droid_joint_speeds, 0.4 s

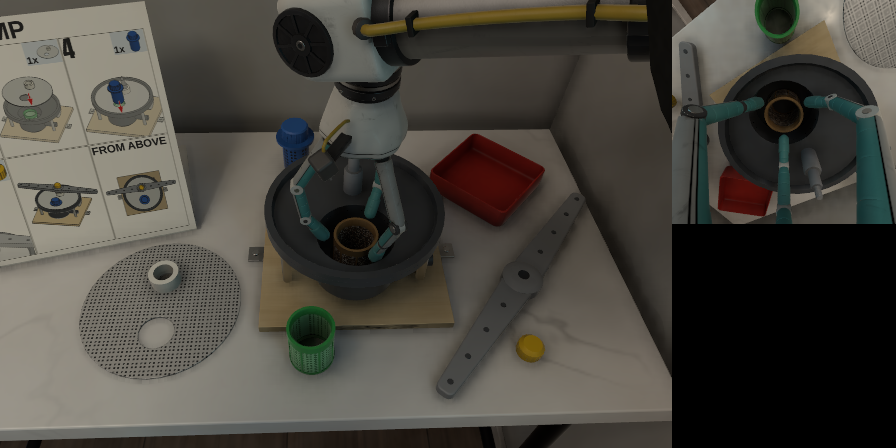R joints 58 61 -91 114 63 -71 27, 462 -297 94, 0 0 -100, 86 51 0, 62, tips 0 -38 199, 33 19 200, -32 19 199. Torso joints 522. Base. Camera 65 -258 560, 66 -3 -75, -2 -100 1

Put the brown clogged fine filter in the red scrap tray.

[0.01, 0.00, -0.02, -0.01, 0.00, 0.01, 0.00, 0.64, 0.000, 0.000, 0.000, 0.000, 0.000, 0.000, -0.001, 0.001, 0.002, 0.000, 0.000, 0.000, 0.000]
